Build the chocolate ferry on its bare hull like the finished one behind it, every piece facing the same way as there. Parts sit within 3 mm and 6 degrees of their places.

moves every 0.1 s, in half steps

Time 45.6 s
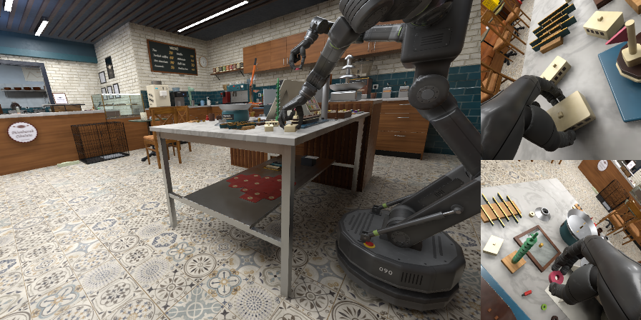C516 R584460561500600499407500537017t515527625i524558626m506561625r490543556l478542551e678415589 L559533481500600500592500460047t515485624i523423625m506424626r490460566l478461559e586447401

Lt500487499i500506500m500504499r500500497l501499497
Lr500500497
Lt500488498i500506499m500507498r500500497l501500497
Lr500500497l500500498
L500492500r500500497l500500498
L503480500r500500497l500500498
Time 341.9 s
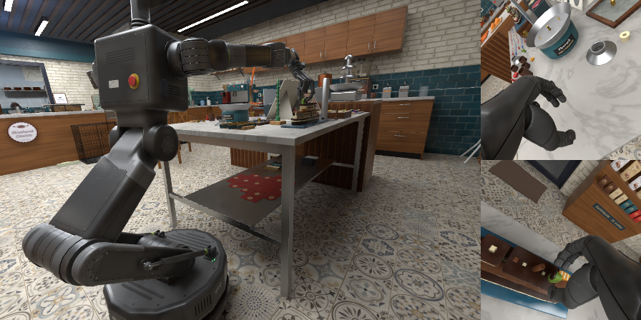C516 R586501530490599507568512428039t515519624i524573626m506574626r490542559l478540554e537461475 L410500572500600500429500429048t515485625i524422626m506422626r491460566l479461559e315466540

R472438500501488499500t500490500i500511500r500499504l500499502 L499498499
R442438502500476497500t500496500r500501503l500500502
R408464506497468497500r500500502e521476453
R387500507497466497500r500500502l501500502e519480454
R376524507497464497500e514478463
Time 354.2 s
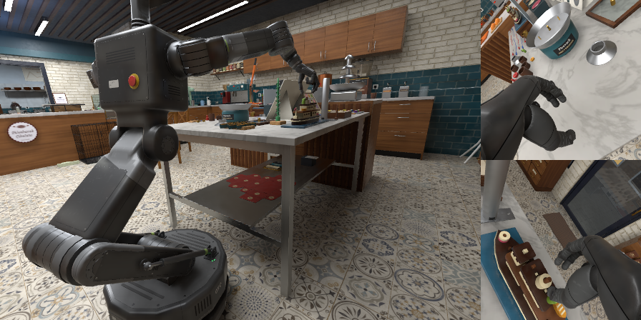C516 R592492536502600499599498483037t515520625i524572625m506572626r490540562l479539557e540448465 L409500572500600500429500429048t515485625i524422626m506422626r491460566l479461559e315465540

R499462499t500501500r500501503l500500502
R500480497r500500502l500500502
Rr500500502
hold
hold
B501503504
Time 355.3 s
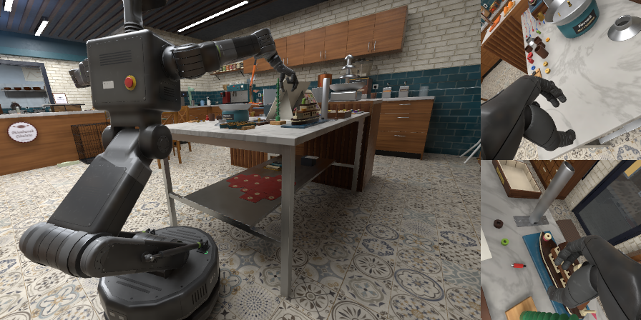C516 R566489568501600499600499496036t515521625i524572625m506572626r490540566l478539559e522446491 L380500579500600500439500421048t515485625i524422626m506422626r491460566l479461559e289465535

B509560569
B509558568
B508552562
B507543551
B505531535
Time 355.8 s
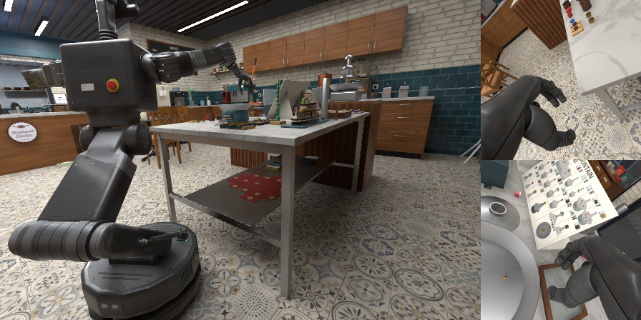C516 R507488614502600499598498519036t515521625i524572625m506572626r490540566l478539559e483446529 L323500583501600500459501409048t515485625i524422626m506422626r491460566l479461559e247465520

B503516519
B505506510
B513506516
B525513532
B537522550
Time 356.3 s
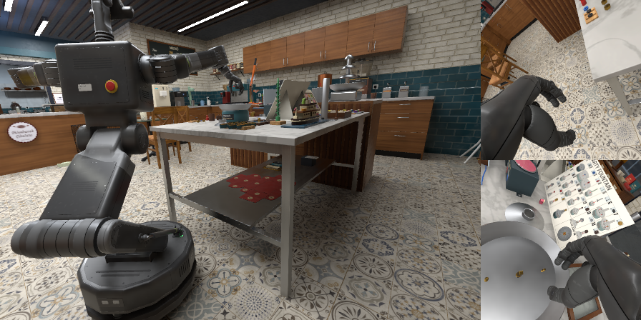C516 R492489629501600500596499527036t515521625i524572625m506572626r490540566l478539559e471447544 L311499583499600501466501406048t515485625i524422626m506422626r491460566l479461559e237465516

B546529561
B552533568
B553533570
B551532568
B545528561
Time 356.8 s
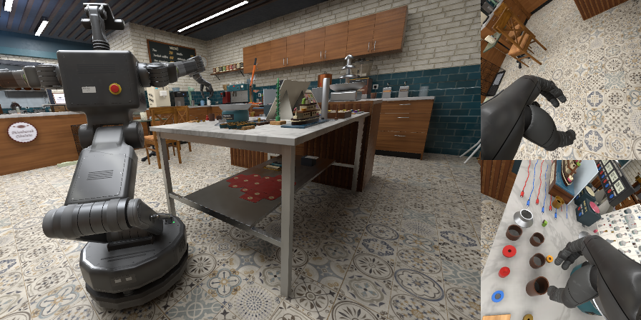C516 R429489681502600500587498549036t515521625i524572625m506572626r490540566l478539559e433446592 L265501593500600500490500401048t515485625i524422626m506422626r491460566l479461559e212465508

B536522549
B525515534
B512508517
hold
hold
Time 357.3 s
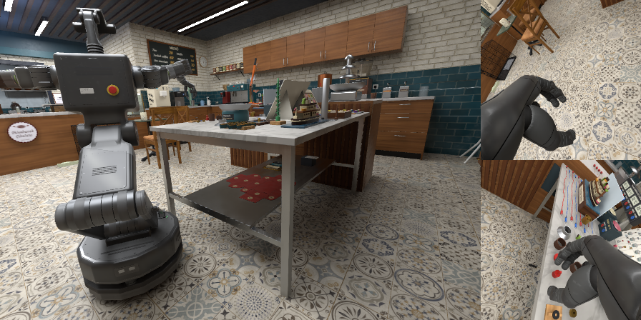C516 R398489697502600500581498558036t515521625i524572625m506572626r490540566l478539559e413446609 L244500592500600500501500400048t515485625i524422626m506422626r491460566l479461559e201465502

hold
R494502503500500500500
hold
R497498500
hold
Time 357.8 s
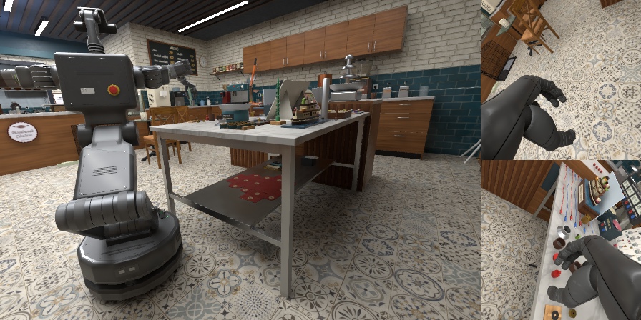C516 R399489697502600500581498558036t515521625i524572625m506572626r490540566l478539559e412446609 L245500592500600500501500400048t515485625i524422626m506422626r491460566l479461559e201465503

hold
hold
hold
R513504496i500501500
R531512491500498500500t500498500i500503500m500502500
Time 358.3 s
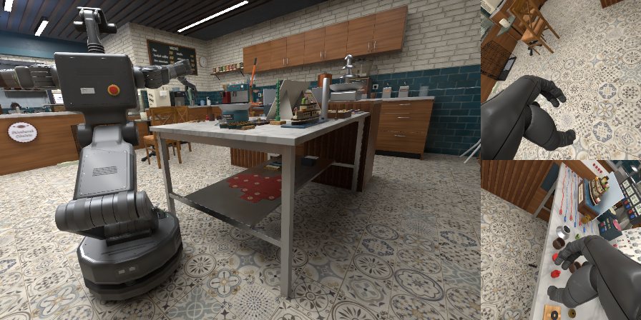C516 R400489696502600501581498558036t515521625i524572625m506572626r490540566l478539559e413446609 L245500592500600500501500400048t515485625i524422626m506422626r491460566l479461559e201465503

R562526485500494500500
R587538482500492500500
R609550477500492503500
R617554474500490503500
R623558474499490501500e580528449
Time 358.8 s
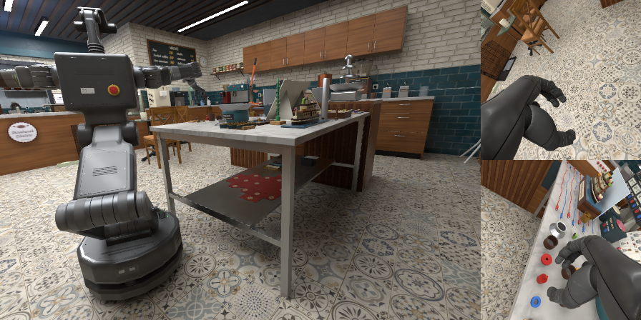C516 R422500693501600500578499563040t515519625i524575625m506574626r490540566l478539559e431453602 L245500592500600500501500400048t515485625i524422626m506422626r491460566l479461559e201465502

R623554474500490500500e569528452
R620554474500490500500e559528457
R621556473500490500500e553530457
R620554474501490501500
R616554476501490501500
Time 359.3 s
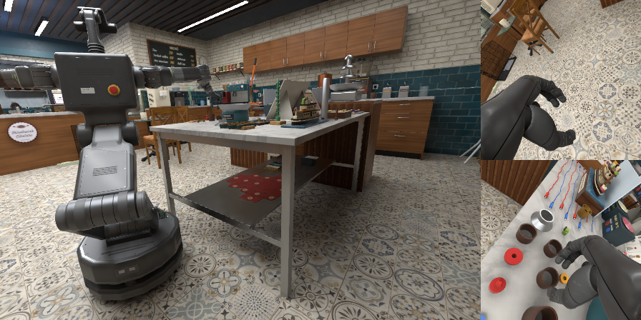C516 R452514687500600500572500570040t515519625i524575625m506574626r490540566l478539559e446460591 L246500592500600500501500400048t515485625i524422626m506422626r491460566l479461559e201465503

R596554479500490500500
R571554485500492500500
R541544490
R517532494
R503516497
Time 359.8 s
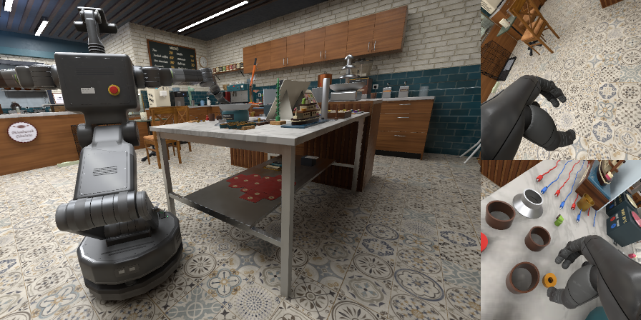C516 R468527685500600500568500574040t515519625i524575625m506574626r490540566l478539559e449465588 L246500592500600500501500400048t515485625i524422626m506422626r491460566l479461559e201465503

hold
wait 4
R497494497
hold
R497494497
hold
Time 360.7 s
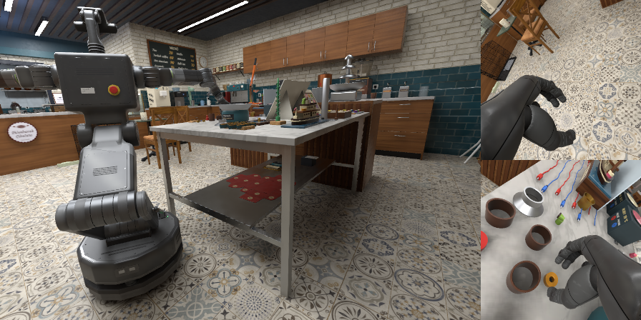C516 R468527685500600500568500574040t515519625i524575625m506574626r490540566l478539559e449465588 L246500592500600500501500400048t515485625i524422626m506422626r491460566l479461559e201465503

hold
hold
R503506494
R505514489500498500500
R504524490
R503528494
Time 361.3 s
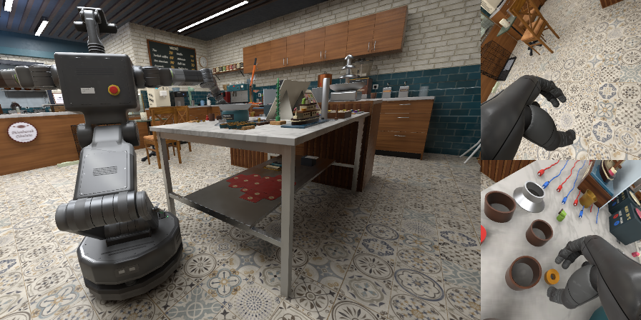C516 R469531683500600500567500574040t515519625i524575625m506574626r490540566l478539559e450466587 L246500592500600500501500400048t515485625i524422626m506422626r491460566l479461559e201465503

R500526497
R500518497
hold
R499500499
Rm500501500
hold
Rt500499499m501501500
Rt500506500i500495500m500495500
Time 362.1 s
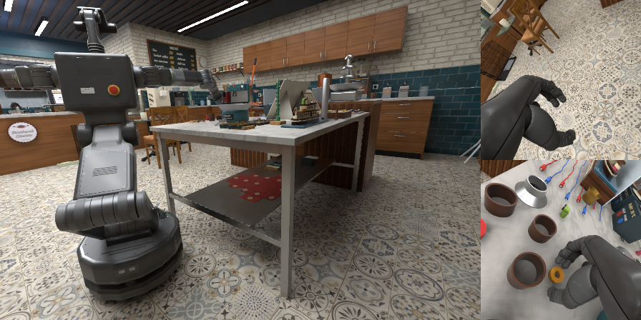C516 R469535683500600500567500574041t515519624i524575625m506575625r490540566l478539559e449467588 L245500592500600500501500400048t515485625i524422626m506422626r491460566l479461559e201465503

Rt500505500
Ri500495500m500495500
Rt500506500i500495500m500495500
Ri500495500m500495500
Rt501506500i500495500m500495500
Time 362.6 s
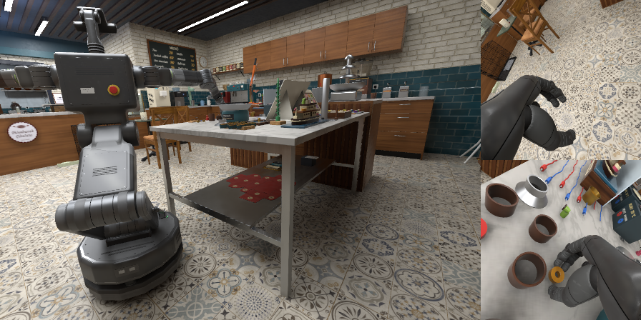C516 R469534683500600500567500574029t514523625i524567625m506567625r490540566l478539559e449467588 L245500592500600500501500400048t515485625i524422626m506422626r491460566l479461559e201465503

Rt501507499i500495500m500495500
Rt501508499i500495500m500495500
Ri500495500m500495500
Rt500505499i500499499m500499499
Rt501509498i499498499m500498498r500500498l501500499
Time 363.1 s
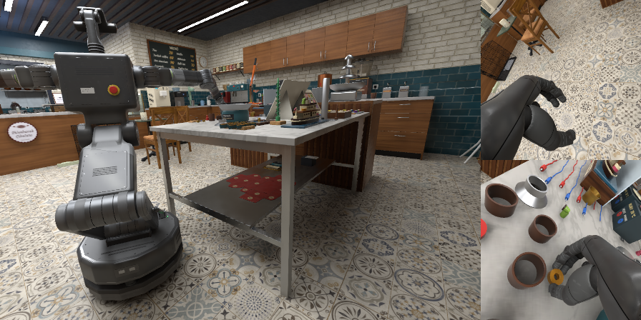C516 R469534684500600500567500574022t515526625i524562626m506562626r490540566l478539559e449467588 L245500592500600500501500400048t515485625i524422626m506422626r491460566l479461559e201465503

Rt501514496i499496498m500496497r500500497l501500497
Ri499495498m500495498r500500497
Ri499494499r500500497l501500497
Rt501512497i499493498r500500497
Rr500500497l500500498
